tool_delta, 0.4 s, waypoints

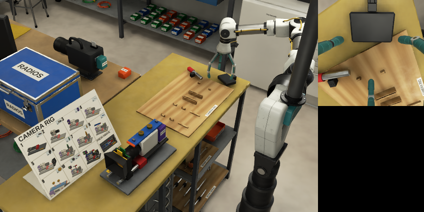R 356 1232 1777, -4 100 -8, -8 -9 -99, 127, tips 0 -70 199, 61 34 200, -60 35 200. Base. Camera 1300, 0 64 77, 100 -1 0

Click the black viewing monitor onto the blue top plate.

R503500544500500500501t500500500i500500500m500500500 B500500500
